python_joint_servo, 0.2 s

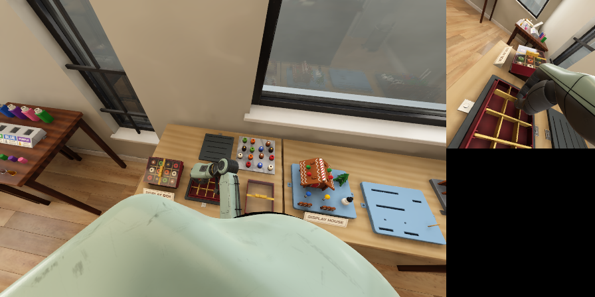R joints -46 0 99 39 -82 -69, 264 394 49, -4 8 -100, -42 90 9, 0, tips 20 49 148, 22 66 150, 8 53 77, -14 51 68. Torso joints 747. Base. Head 44 56. Camera 81 49 915, 40 39 -83, 69 -72 0
arm.servo_j([-0.804, -0.006, 1.720, 0.687, -1.437, -1.204])
arm.gripper.move(0.000)
arm.move_thumb(0.020, 0.049, 0.148)
arm.move_index(0.022, 0.066, 0.150)
arm.move_middle(0.008, 0.053, 0.077)
arm.move_ring(-0.014, 0.051, 0.068)
torso.move(0.747)
base.move(0.000, 0.000, 0.000)
head.move(0.767, 0.979)

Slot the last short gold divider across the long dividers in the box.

arm.servo_j([-0.804, -0.006, 1.703, 0.688, -1.425, -1.214])
arm.move_thumb(0.020, 0.055, 0.146)
arm.move_index(0.023, 0.060, 0.148)
arm.move_middle(0.008, 0.053, 0.076)
head.move(0.764, 0.979)
